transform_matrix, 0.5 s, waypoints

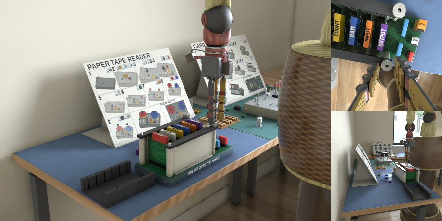R 349 160 152, 0 0 -100, 15 -99 0, 31. Base. Camera -224 1118 538, 59 -74 -32, -79 -62 -1
matrix: 0.988 0.152 -0.004 0.349 0.152 -0.988 0.003 0.160 -0.003 -0.003 -1.000 0.152; gripper: 0.031
base: 0.000 0.000 0.000

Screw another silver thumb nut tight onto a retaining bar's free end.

matrix: 0.595 0.803 -0.009 0.352 0.803 -0.595 0.021 0.157 0.011 -0.020 -1.000 0.180; gripper: 0.034
